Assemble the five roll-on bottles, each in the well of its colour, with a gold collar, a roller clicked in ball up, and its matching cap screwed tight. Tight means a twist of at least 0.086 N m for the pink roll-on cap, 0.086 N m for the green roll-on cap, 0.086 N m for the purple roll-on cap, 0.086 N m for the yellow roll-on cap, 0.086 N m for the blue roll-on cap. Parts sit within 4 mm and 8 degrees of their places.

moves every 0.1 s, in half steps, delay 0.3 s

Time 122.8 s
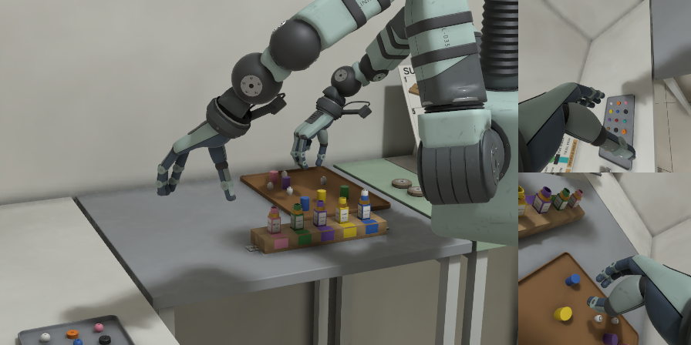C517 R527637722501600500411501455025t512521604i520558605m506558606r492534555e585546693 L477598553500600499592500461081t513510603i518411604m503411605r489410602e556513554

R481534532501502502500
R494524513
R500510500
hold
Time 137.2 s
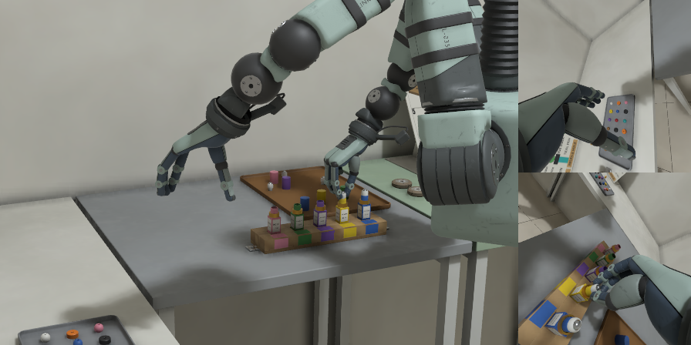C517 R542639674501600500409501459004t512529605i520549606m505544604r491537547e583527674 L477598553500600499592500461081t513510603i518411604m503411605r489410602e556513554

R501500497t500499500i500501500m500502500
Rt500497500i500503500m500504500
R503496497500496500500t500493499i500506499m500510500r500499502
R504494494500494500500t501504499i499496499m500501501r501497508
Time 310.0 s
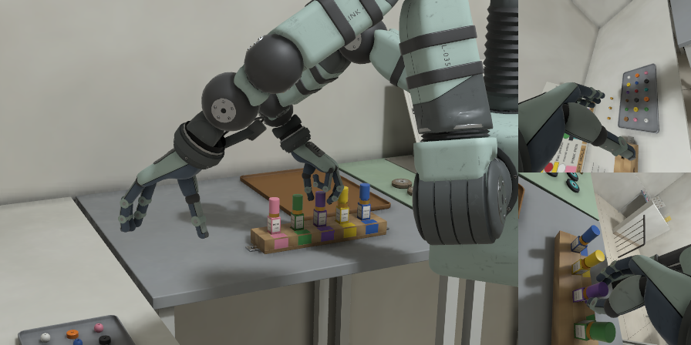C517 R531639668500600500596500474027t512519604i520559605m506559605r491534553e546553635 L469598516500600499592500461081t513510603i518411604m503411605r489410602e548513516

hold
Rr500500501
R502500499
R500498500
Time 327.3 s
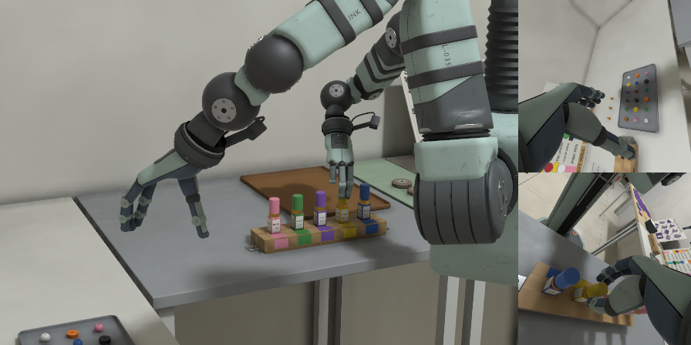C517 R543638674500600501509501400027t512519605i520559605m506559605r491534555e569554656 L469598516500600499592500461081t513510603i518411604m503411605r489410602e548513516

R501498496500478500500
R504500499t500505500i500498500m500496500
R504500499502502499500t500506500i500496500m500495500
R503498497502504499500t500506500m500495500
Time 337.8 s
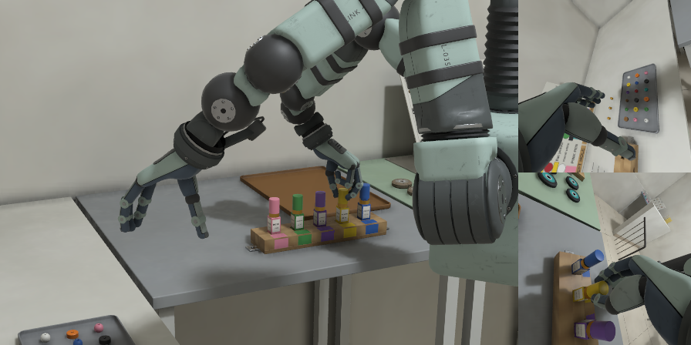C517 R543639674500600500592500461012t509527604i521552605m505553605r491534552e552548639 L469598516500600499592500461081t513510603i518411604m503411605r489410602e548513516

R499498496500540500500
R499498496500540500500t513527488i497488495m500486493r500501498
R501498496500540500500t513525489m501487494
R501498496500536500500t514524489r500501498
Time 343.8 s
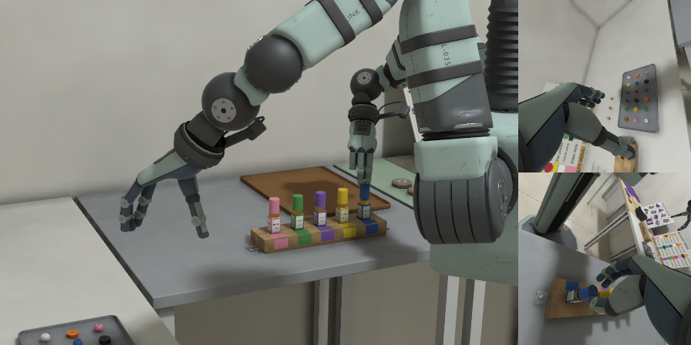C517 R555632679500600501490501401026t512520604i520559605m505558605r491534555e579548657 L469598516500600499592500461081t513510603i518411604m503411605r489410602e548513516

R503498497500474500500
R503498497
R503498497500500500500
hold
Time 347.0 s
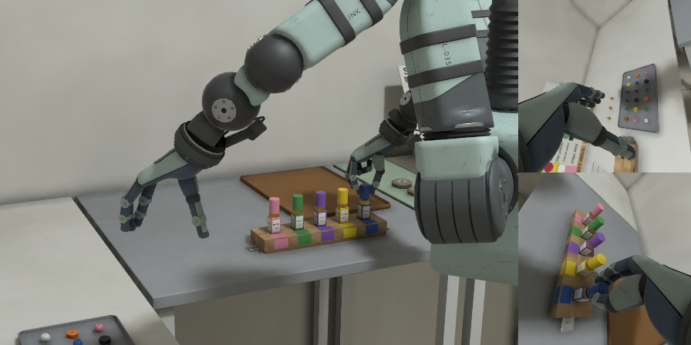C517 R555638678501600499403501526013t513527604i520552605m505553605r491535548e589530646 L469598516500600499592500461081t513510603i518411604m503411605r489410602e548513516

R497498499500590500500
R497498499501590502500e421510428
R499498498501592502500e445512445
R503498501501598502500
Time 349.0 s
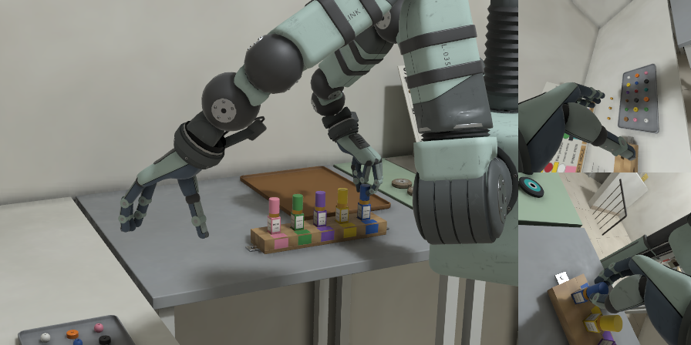C517 R555638679500600501566501425013t512527604i520551605m505553605r491536547e565547649 L469598516500600499592500461081t513510603i518411604m503411605r489410602e548513516

hold
hold
hold
R502498499500502500500t502509497i499497499m500494498
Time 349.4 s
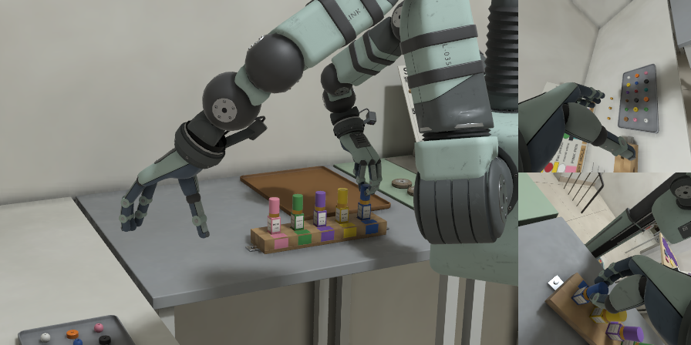C517 R555638679500600501545500411013t512527604i520551605m505553605r491536547e572548655 L469598516500600499592500461081t513510603i518411604m503411605r489410602e548513516

Rt500501500i500499500m500499500
R501498497500502500500t500499500i500501500m500501500
R501498496500498500500
R501496497500476500500t500500499i500501500m500501500
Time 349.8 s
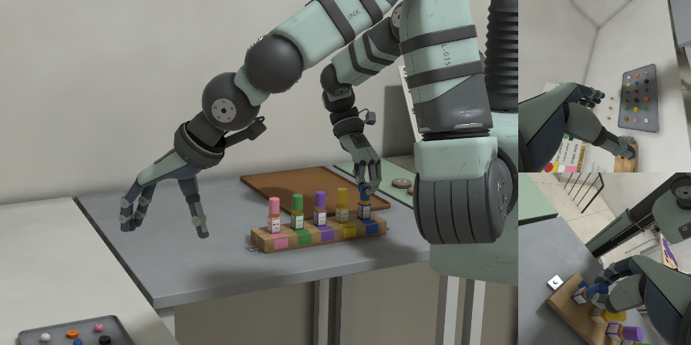C517 R555638679500600501545500411013t512526604i520551605m505553605r491536547e572548655 L469598516500600499592500461081t513510603i518411604m503411605r489410602e548513516

R501496497500450500500t500499500i500501500m500501500
R501494496500422500500t500496500i500505500m500505500
R501494496502402499500t500495500i500505500m500506500r500499503
R501494497502392499500m500503500r500499504
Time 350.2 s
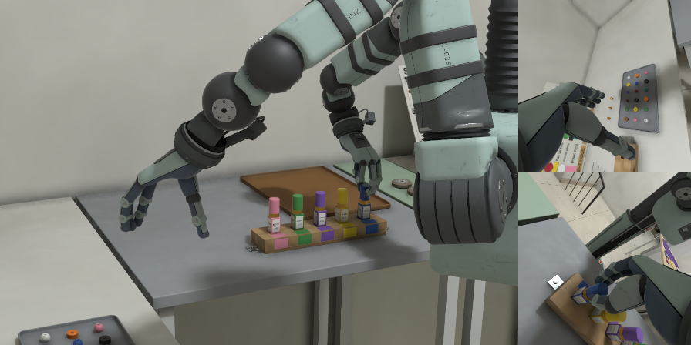C517 R555638679500600500550500413017t512524605i520553605m505555605r491536547e571548654 L469598516500600499592500461081t513510603i518411604m503411605r489410602e548513516

R501494497500392500500t501498500r500499505e444472411
R501494497500392500500t501500500r500499505
R501496497500392500500m500499500r500499504
R502498499500392500500
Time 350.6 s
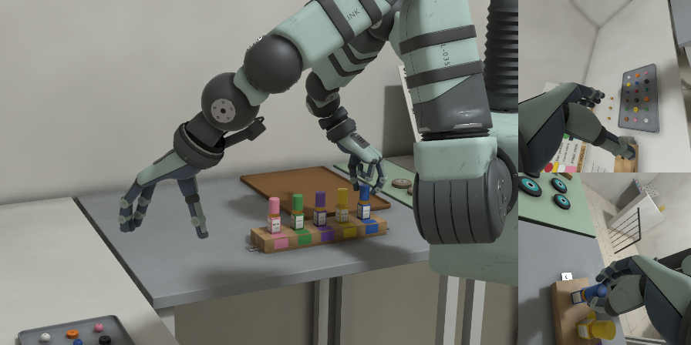C517 R555637679500600501593500462026t512520604i520558605m505560605r491535550e557543639 L469598516500600499592500461081t513510603i518411604m503411605r489410602e548513516

R502498499500392500500
R500498500503392501500r500500501
R500498500503392501500
R502498499500392500500
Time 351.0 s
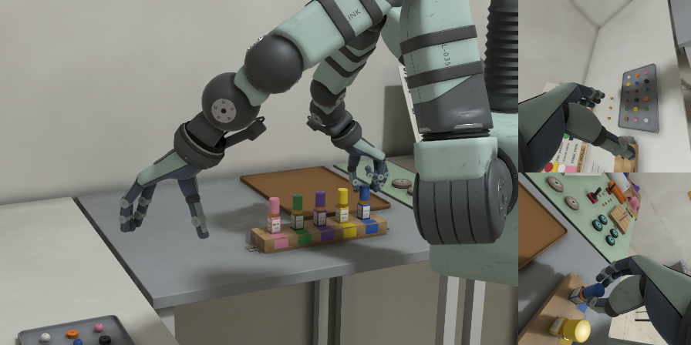C517 R555637679500600499592501539026t513520604i520558605m505559605r491534555e550537622 L469598515500600499592500461081t513510603i518411604m503411605r489410602e548513516

R502498499500392500500
R501498502500398500500e550474540
R501500502502402499500e545484546
R503500501503406501500e538496548
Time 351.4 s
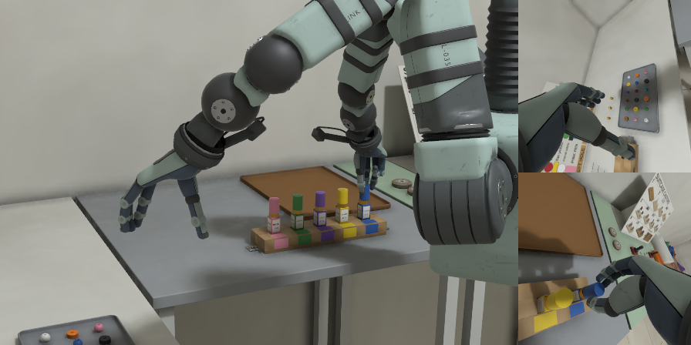C517 R555637679500600499536501593026t513520604i520558605m505559605r491534555e553531616 L469598515500600499592500461081t513510603i518411604m503411605r489410602e548513516

R502500499501406502500e533508559
R502498499500406500500e541514571
R503498501500400500500
R503498501500396500500
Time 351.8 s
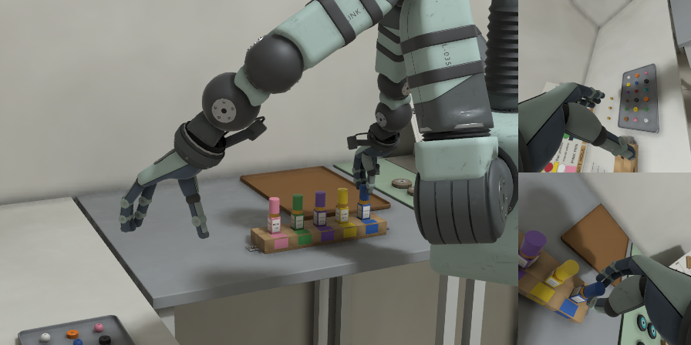C517 R555637679500600499466501594026t513520604i520558605m505559605r491534556e562527624 L469598516500600499592500461081t513510603i518411604m503411605r489410602e548513516

R502498499500392500500e560526570
R501500497500392500500
R499500498500390500500
R501500497500392500500
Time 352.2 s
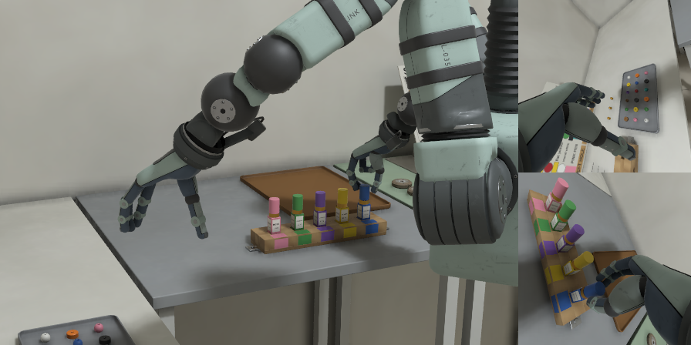C517 R555637679501600499413501550026t513520604i520558605m505559605r491534556e575529639 L469598516500600499592500461081t513510603i518411604m503411605r489410602e548513516

R501498497500390500500
R503498497500392500500
R503498497499392498500e495550534
R501500497499392498500
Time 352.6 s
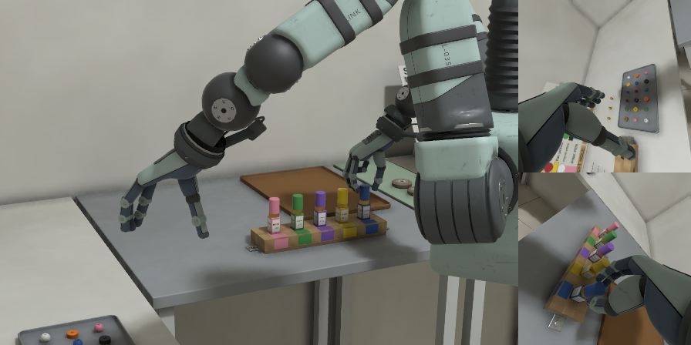C517 R555637679500600500404500473026t513520604i520558605m505559605r491534556e581538651 L469598516500600499592500461081t513510603i518411604m503411605r489410602e548513516

R501500497500392500500e486544520
R501502497500392500500e477536508
R501500496500392500500
R501500496501398497500e433520478
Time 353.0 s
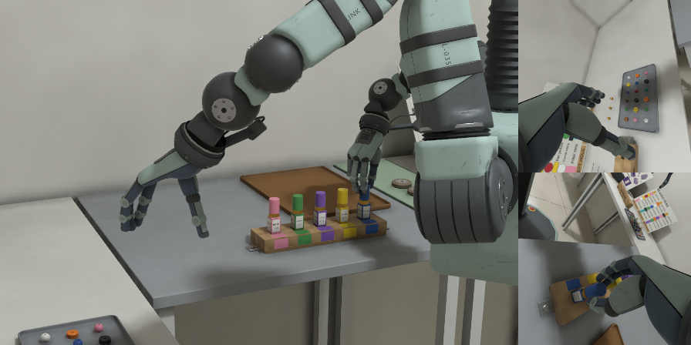C517 R555637679500600500452500412026t513520604i520558605m505559605r491534556e579548657 L469598516500600499592500461081t513510603i518411604m503411605r489410602e548513516

R501502496501414497500e432504468
R501502496500440500500
R503500497500470500500
Rt500502500i499498500m500497500
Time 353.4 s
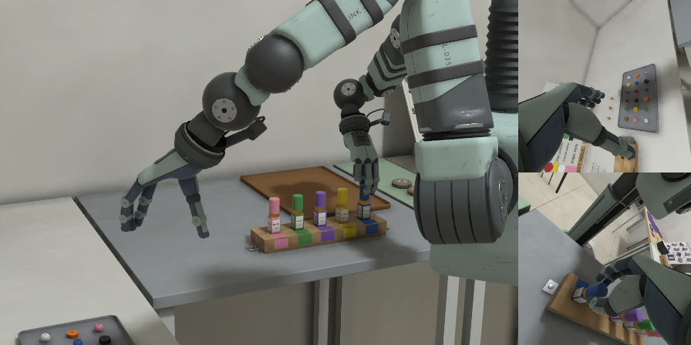C517 R555638679500600501528501404026t513520604i520558605m505559605r491534556e571554657 L469598516500600499592500461081t513510603i518411604m503411605r489410602e548513516

Rt500505500i499496500m500495500
R501498497500504500500m500495500
Rt500505500i500496500m500495500
Rt500504500i500496500m500495500
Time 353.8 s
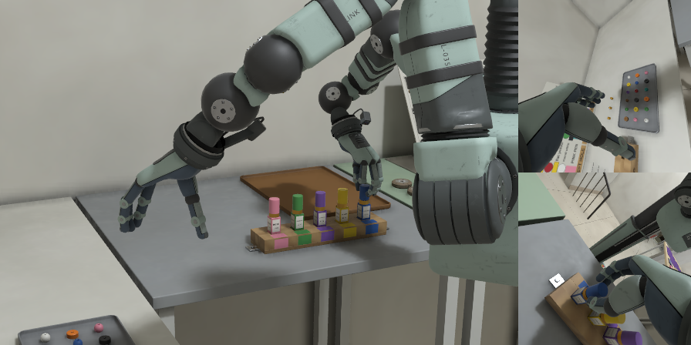C517 R555638679500600500553500415025t513520604i520558605m505558605r491534556e563554652 L469598516500600499592500461081t513510603i518411604m503411605r489410602e548513516

Rt500499500i500496500m500500499
Rt500505498i500499499m500497498r500500499
Rt501512496i500497499m500494497r500500498
Rt501515495i499497498m499493497
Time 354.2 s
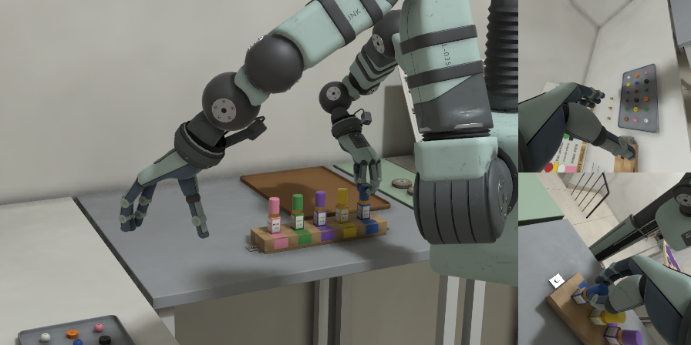C517 R555638679500600500552500414017t513524605i520553605m505554606r491534556e564554653 L469598516500600499592500461081t513510603i518411604m503411605r489410602e548513516

Rt500511497m499494498r500500497
Rm499493498
Rr500500498
R503498497500506500500r500500498
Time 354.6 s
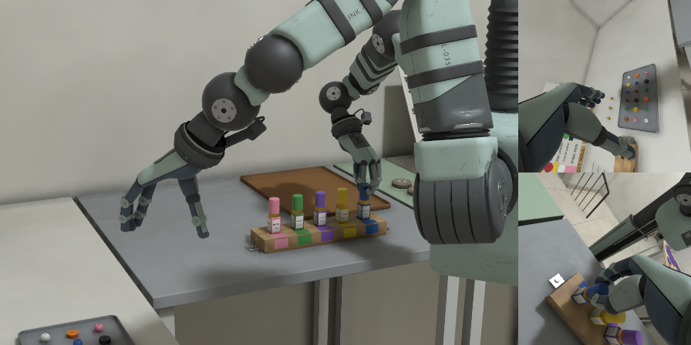C517 R555638679500600500552500414014t513526604i520552605m506554605r491534554e564554653 L469598516500600499592500461081t513510603i518411604m503411605r489410602e548513516

R503498497500528500500r500500498
R503498497501556502500
R503498497501582502500r500501498
R503498497500598500500e581472521
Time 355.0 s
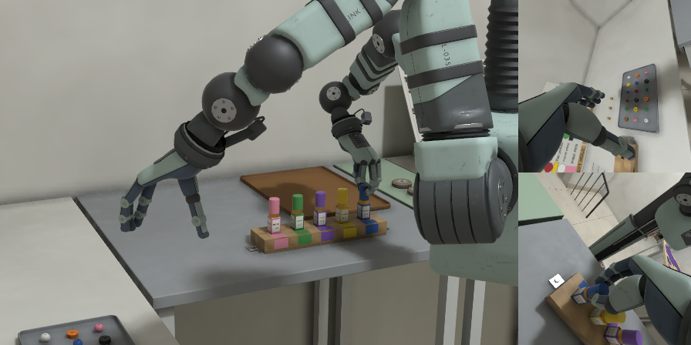C517 R555638679500600500550500414014t513526604i519552604m505554605r491534551e564554653 L469598516500600499592500461081t513510603i518411604m503411605r489410602e548513516

R501498496500604500500
R501498496500608500500r500501498
R501498496500608500500
R499498496500608500500
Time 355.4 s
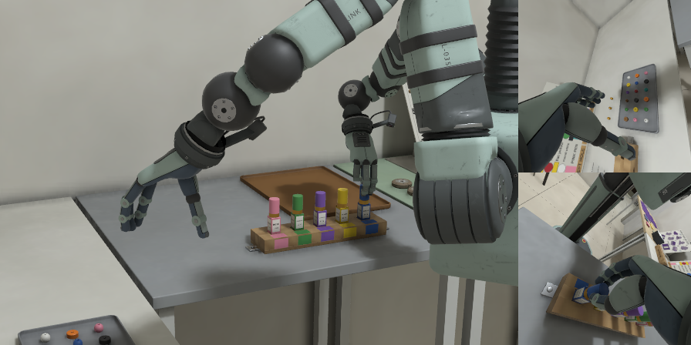C517 R555638679500600500499500400014t513526604i519552604m505554605r491534549e578550658 L469598516500600499592500461081t513510603i518411604m503411605r489410602e548513516

R501498497503606501500t501512496i500496499m500492496r500501499
R501498497503606501500t501514496i500495499m500491496
R501498497500606500500t501515495e500458464
R499498498500606500500e464462457
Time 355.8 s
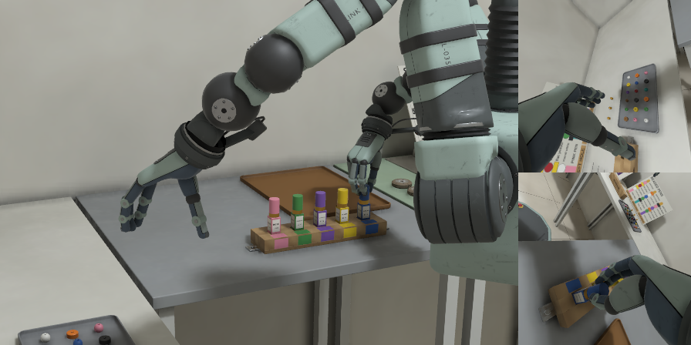C517 R555638679501600499428500430014t513526604i519552604m505554605r491535547e591542656 L469598516500600499592500461081t513510603i518411604m503411605r489410602e548513516

R498498501502608499500
R498498501503608501500
R500496500501606502500
R502496499501600502500
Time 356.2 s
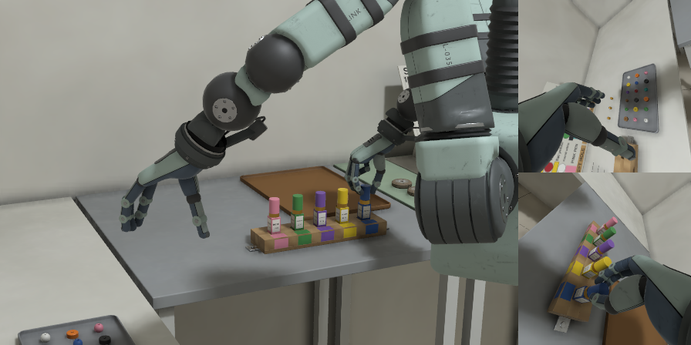C517 R555638678501600499400501501013t513526604i520551604m505553605r491536547e592533649 L469598516500600499592500461081t513510603i518411604m503411605r489410602e548513516

R499498498502594499500e394490424
R497498499502590499500
R497498499501588502500
R499498498501590502500t501513496e408522422
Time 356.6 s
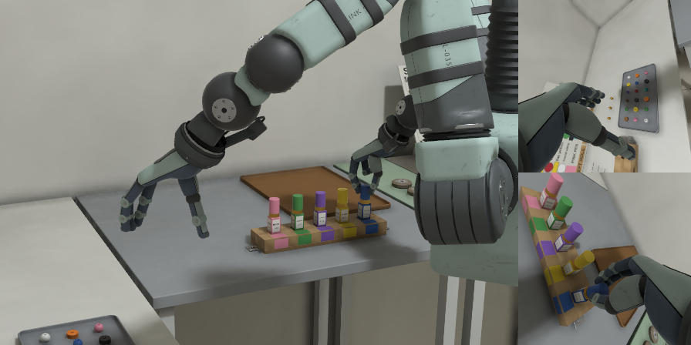C517 R555638679500600499428501570013t513526604i520551604m505553605r491536547e581526638 L469598516500600499592500461081t513510603i518411604m503411605r489410602e548513516

R502498499501592502500t501514495i499495498
R503498501501600502500
R501498502500606500500
R500498500500608500500
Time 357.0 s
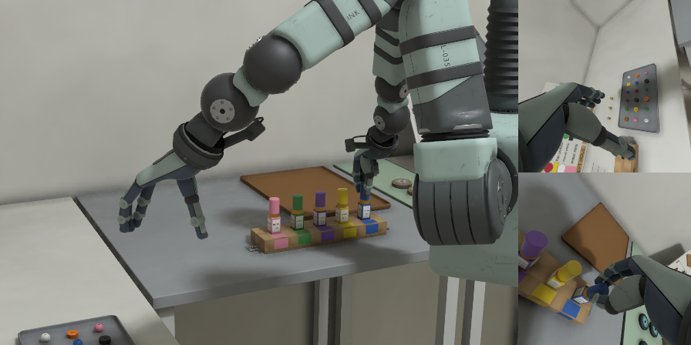C517 R554638679500600499484501599013t513526604i520551605m505553605r491536547e559528622 L469599515500600499592500461081t513510603i518411604m503411605r489410602e548513516

R502498499501608502500
R504500501501610502500
R504500501500608500500
R504500499498606501500
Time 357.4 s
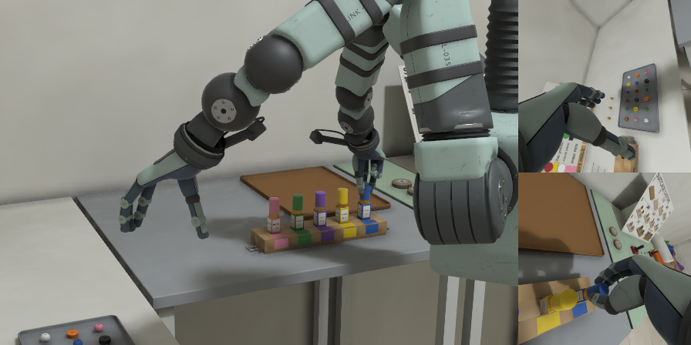C517 R554638679500600499555501584013t513526604i520551604m505553605r491536547e549534615 L469598515500600499592500461081t513510603i518411604m503411605r489410602e548513516

R504500499498600501500
R503500497498586501500
R503498497500562500500t501513496
R503498497500530500500t500509497i499498499m500493497
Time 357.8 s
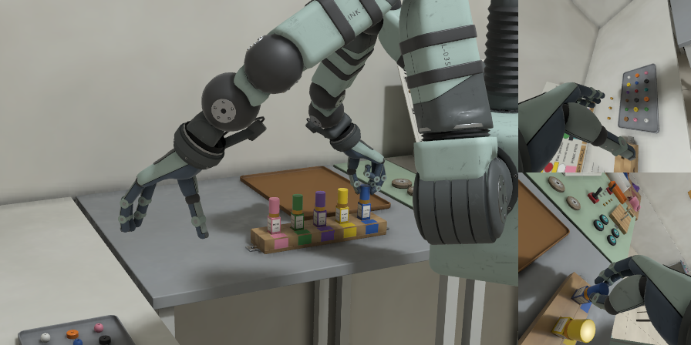C517 R554638679499600501598501521013t513527604i520551604m505553605r491536547e550539626 L469598515500600499592500461081t513510603i518411604m503411605r489410602e548513516

hold
R501498497500500500500
hold
hold
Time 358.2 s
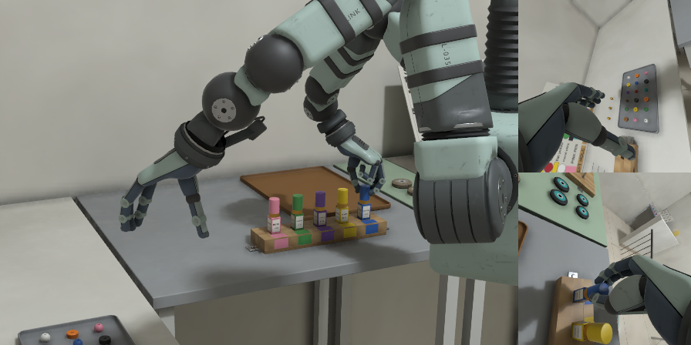C517 R555638679500600500597500475013t513526604i520551604m505553605r491536547e554543636 L469598516500600499592500461081t513510603i518411604m503411605r489410602e548513516

R501500497500516500500t501512497i499496499m500492497
R501502496500532500500t502520493i499492498m500489495
R501502496500538500500t502521493m500488495
R501500497500538500500t502521492i499492497
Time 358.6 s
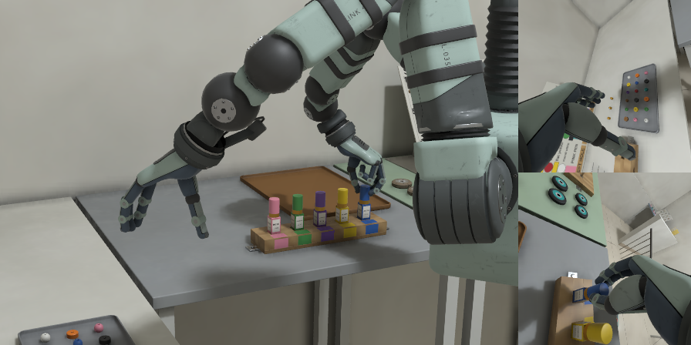C517 R555638679500600500597500474014t512526604i519551604m505553605r491536547e554543636 L469598516500600499592500461081t513510603i518411604m503411605r489410602e548513516

R501500496500538500500t502524490i498490496m500486493
R502500495500538500500t503526489i498489496m499485493
R501500496501538502500t503529487i498488496m499483492
R501500497501538502500t504528487
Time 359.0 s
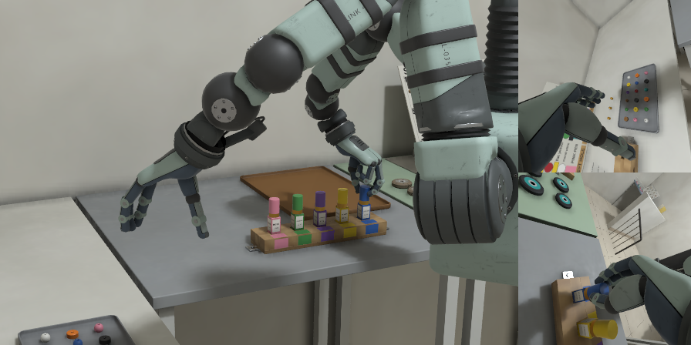C517 R555639679500600501587500451013t513527604i520551604m505553605r491536547e558545642 L469598516500600499592500461081t513510603i518411604m503411605r489410602e548513516

R501502496498538501500i498489496m500484492
R499502496498538501500t504526488i498490496
R499502496500538500500t505524490i498492497m499485493
R499502496500536500500t505522491m499486494
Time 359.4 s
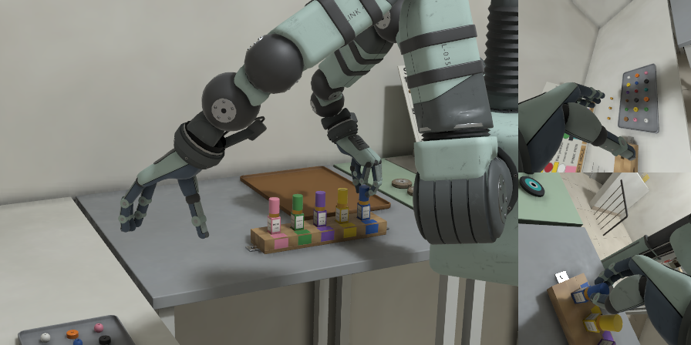C517 R555639679500600501571501429012t511527604i520550604m505553605r491536547e564546648 L469598516500600499592500461081t513510603i518411604m503411605r489410602e548513516

R498500494500522500500i499493497
Rt506521492
Rt506520492i499494498
hold
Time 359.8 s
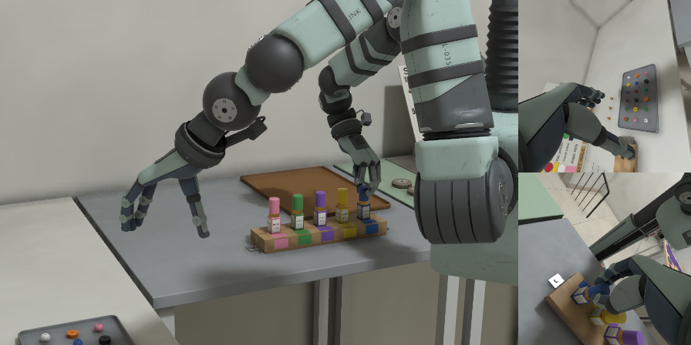C517 R555639679501600501549500413012t510527604i519549604m505554605r491536547e571548654 L469598516500600499592500461081t513510603i518411604m503411605r489410602e548513516

R499500496501500502500t504515495i499496499m500489496
R499502496501502502500t501505499i500498500m500496499
R497502497500504500500t499500500i500500499m499500500
Rt500499500m500501500
